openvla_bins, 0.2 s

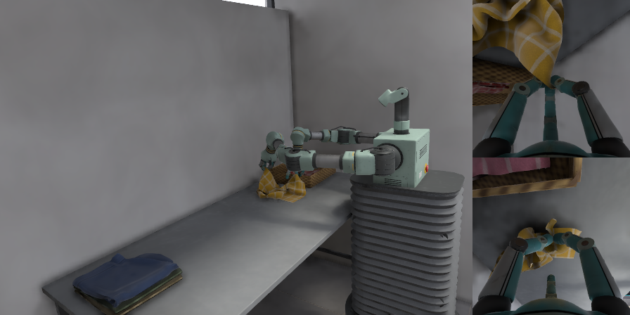R 361 101 2026, 2 97 25, 26 24 -94, 61, tips 0 -6 144, 9 7 145, -86 49 137. L 166 60 2003, -17 66 73, -85 27 -45, 0, tips 0 7 148, 5 -8 148, -5 -6 148. Base. Camera 1492, -8 -97 -24

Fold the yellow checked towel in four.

132 123 121 128 132 129 83 128 128 128 128 128 128 128 128 128 128 125 128 127 127 125 98 128 128 128 128 128 128 128 128 128 128 128 128
